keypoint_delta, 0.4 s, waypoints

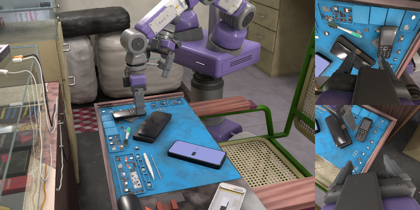R -26 471 1200, -29 87 -40, -81 0 59, 94. L -76 522 1018, 3 100 -1, -16 2 99, 70. Camera 1239, -1 46 89, 100 3 0

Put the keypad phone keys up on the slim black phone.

R500500500504500497496500503 L464500550476499498506502506
